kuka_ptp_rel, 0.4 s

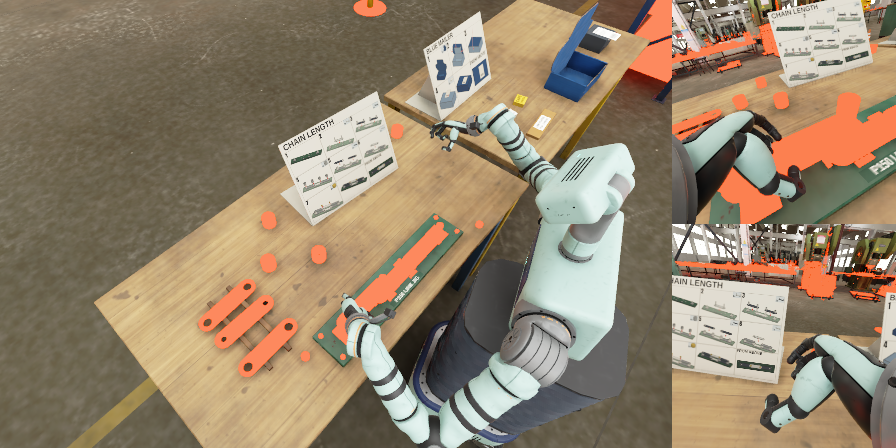R joints 20 55 27 131 93 -110 110, 467 -351 1051, 37 53 -76, 82 -58 0, 32, tips 13 8 92, 13 70 92, 5 36 62. L joints 23 42 8 119 105 -104 58, 455 233 932, -17 -51 -84, -96 29 2, 27, tips 13 -13 92, 13 -68 92, 5 -38 53. Torso joints 210. Base. Camera 318 645 1916, 27 -52 -81, -89 -47 0

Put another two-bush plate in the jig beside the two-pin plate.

R: GRIP(32.8)
L: PTP_REL {A1 -0.65, A2 -0.61, A3 -0.01, A4 -0.22, A5 -0.69, A6 0.37, A7 -1.03}
L: GRIP(12.3)
